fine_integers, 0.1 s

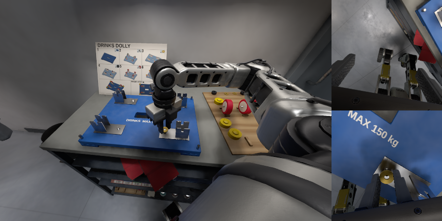R 333 -193 932, 0 0 -100, 9 -100 0, 24. L 359 179 1108, 0 0 -100, 0 -100 0, 110. Base. Head -34 42. Camera 109 -47 1259, 62 -42 -67, -56 -83 0
33318,-19264,93187,31352,1433,-35,2373,35864,17916,110831,31412,8,0,11000,0,0,0,-5933,7314

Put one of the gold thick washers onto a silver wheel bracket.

33320,-19264,92687,31353,1433,-51,12,35869,17912,110830,31413,6,1,11000,-1,-1,-1,-5928,7316
